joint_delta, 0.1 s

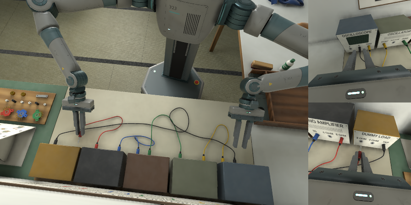R joints 104 55 -126 107 43 -36 -109, 744 -325 52, 70 15 -69, 20 -98 0, 13. L joints 103 72 -118 139 23 -73 -85, 597 390 112, 81 16 -57, 19 -98 0, 28. Torso joints 630. Camera 865 76 925, -39 -11 -91, -30 95 1

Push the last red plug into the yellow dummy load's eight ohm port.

R498475500466519513491487 L500500500501500499500500
